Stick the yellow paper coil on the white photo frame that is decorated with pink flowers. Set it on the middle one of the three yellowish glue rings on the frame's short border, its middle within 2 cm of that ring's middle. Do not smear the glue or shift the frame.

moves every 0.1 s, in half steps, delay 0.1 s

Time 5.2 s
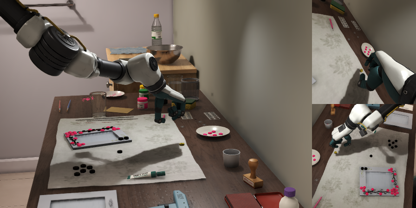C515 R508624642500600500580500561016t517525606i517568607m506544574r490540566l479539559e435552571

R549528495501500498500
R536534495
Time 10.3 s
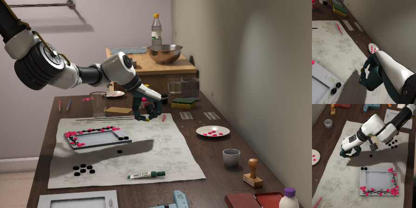C515 R488624653500600500588500548004t517532607i518558608m507544571r490540563l479539557e423563573

R431516528500506500500
R449526521500504500500
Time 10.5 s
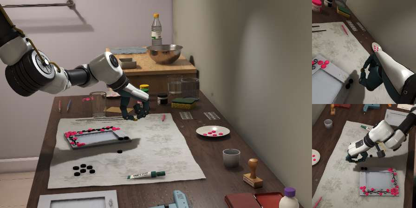C515 R479625656500600500590500544004t517532607i518558608m507544571r490540563l479539557e416567576

R465532513
R481528508
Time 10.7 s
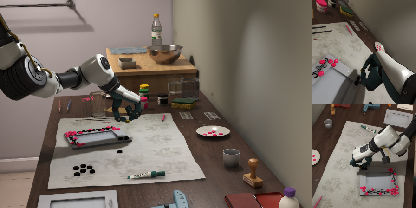C515 R474628659501600500590499543004t517532607i518558608m507544571r490540563l479539557e411571578

R492518504
R497508500
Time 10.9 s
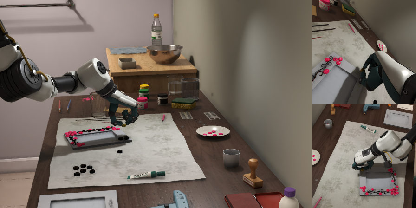C515 R471631659500600500591500542004t517532607i518558608m507544571r490540563l479539557e408572580

hold
hold
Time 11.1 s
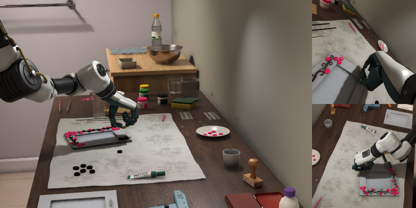C515 R471632659500600500590500543004t517532607i518558608m507544571r490540563l479539557e407572580

hold
R497506500
R497516500
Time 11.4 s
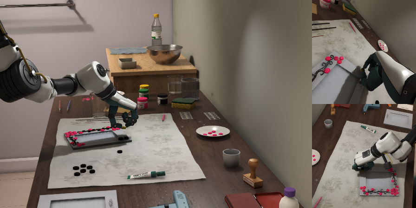C515 R471633659500600500590500543004t517532607i518558608m507544571r490540563l479539557e407572580

R497522500
R500520500
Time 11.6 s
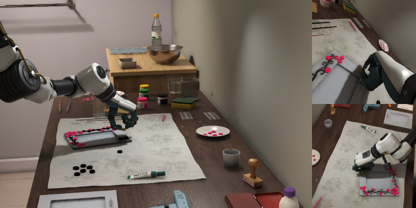C515 R471635659500600500590500543004t517532607i518558608m507544571r490540563l479539557e407573581

R500516500
R498512499
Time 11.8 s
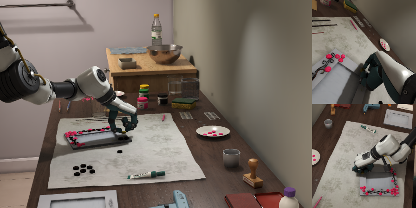C515 R471637659500600500590500543004t517532607i518558608m507544571r490540563l479539557e406573582

R497508500
hold
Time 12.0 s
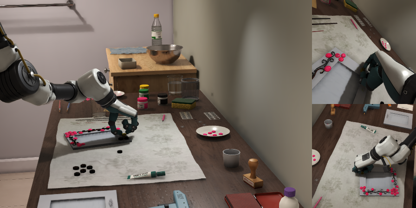C515 R471639659500600500590500543004t517532607i518558608m507544571r490540563l479539557e406573582

R499498502
hold
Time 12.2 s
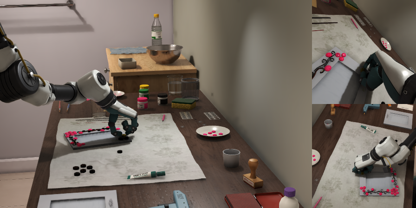C515 R471639659500600500590500543004t517532607i518558608m507544571r490540563l479539557e405573583

hold
hold
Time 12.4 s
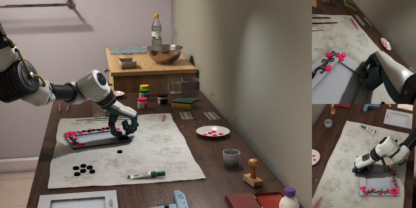C515 R471639659500600500590500543004t517532607i518558608m507544571r490540563l479539557e405573583

hold
Ri501497498
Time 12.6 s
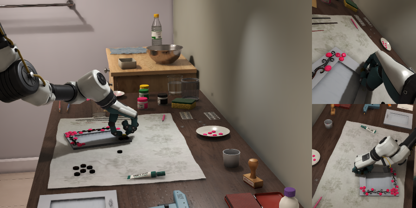C515 R471639659500600500590500543004t517533606i518559608m507544571r490540563l479539557e405573583

Ri500499499
Rt500499500i500501500
Rt500497500i500502500
Rt500495501i499505500
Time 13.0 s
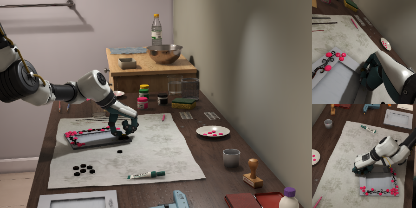C515 R471639659500600500590500543004t517533606i518559608m507544571r490540563l479539557e405573583

Rt499489500i498513500m500500501r500500501l500500501
Rt499490500i498515500m500500502r500500502l500500502
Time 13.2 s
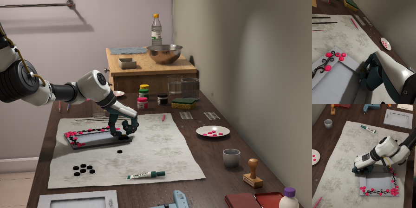C515 R471639659500600500590500543008t517530607i518561608m507544571r490540563l479539557e405573583

Rt499492500m500500503
Ri500504499r500500502
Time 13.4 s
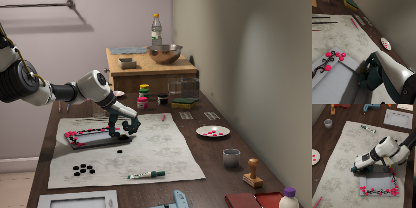C515 R471640659500600500590500543020t517522607i517571608m507544572r490540564l479539558e405573583

Rl500500501
hold
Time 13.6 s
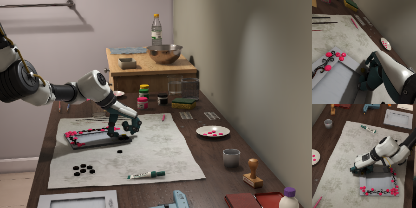C515 R471639659500600500590500543026t516519607i517575607m507544574r490540565l479539559e405573583

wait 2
R498494499
hold
R500492500
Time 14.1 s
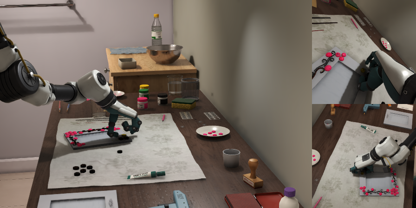C515 R471639659500600500590500543026t516519607i517575607m507544574r490540566l479539559e405573583

R499488502
R497474500
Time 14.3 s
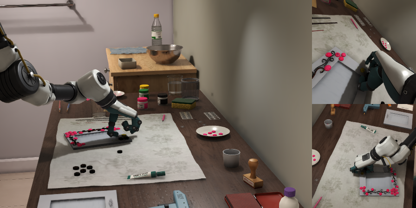C515 R471639659500600500590500543026t516519607i517575607m507544574r490540566l479539559e406573582

R497460500
R498440499
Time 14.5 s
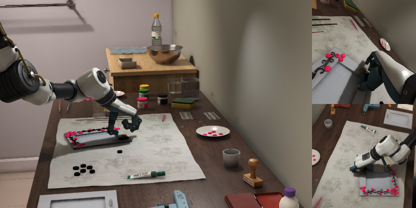C515 R471637659500600500590500543026t516519607i517575607m507544574r490540566l479539559e406573582

R500424500
R497422500
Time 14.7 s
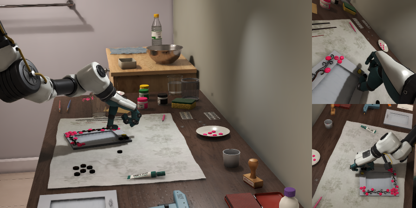C515 R471631659501600500591499543026t516519607i517575607m507544574r490540566l479539559e408572579

R497432500
R498448499
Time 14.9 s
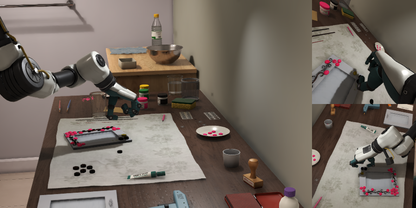C515 R471623659501600501590499543026t516519607i517575607m507544574r490540566l479539559e410570577

R499460502
R499474502
